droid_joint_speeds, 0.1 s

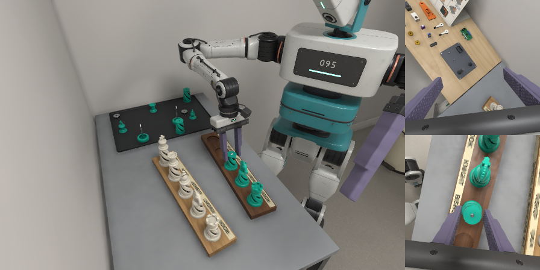R joints 85 62 -94 125 83 -73 3, 390 -202 882, 10 18 -98, 87 -49 0, 46. L joints 116 23 -88 50 92 -81 59, 701 186 1220, 55 -14 -82, 38 -84 40, 128. Torso joints 353. Camera 1008 80 1506, -65 -44 -62, -55 84 -1

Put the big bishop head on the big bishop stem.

[0.03, 0.03, 0.03, 0.02, 0.05, -0.04, -0.02, 0.64, 0.00, 0.00, 0.00, 0.00, 0.00, 0.00, 0.00, 0.00, 0.001]
